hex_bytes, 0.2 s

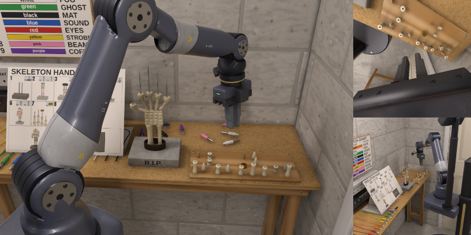R 160 484 805, 8 99 -11, 78 0 63, 16. Base. Camera 674, 0 50 87, 100 1 0

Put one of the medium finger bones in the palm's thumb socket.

76887AA497CB7CC6C5DAB800800800
